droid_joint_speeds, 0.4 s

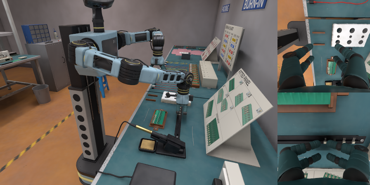R joints 80 16 -98 62 84 -75 -42, 568 -84 22, 4 0 -100, 0 100 0, 11, tips 19 -14 108, 19 13 109, -19 14 109, -19 -14 109. L joints 96 40 -92 119 -85 90 79, 387 98 169, 0 0 -100, 100 0 0, 54, tips 19 35 131, 19 -35 131, -19 -35 131, -19 35 131. Torso joints 680. Base. Camera 551 -860 523, -26 86 -44, 96 29 -1

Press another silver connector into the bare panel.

[-0.01, -0.04, 0.01, -0.07, 0.00, 0.00, -0.03, 0.90, 0.000, 0.000, 0.000, 0.000, 0.000, 0.000, 0.000, 0.000, 0.000, 0.000, 0.000, 0.000, 0.00, 0.00, 0.00, 0.00, 0.00, 0.00, 0.00, 0.51, 0.000, 0.000, 0.000, 0.000, 0.000, 0.000, 0.000, 0.000, 0.000, 0.000, 0.000, 0.000, 0.000, 0.000, 0.000, 0.000]
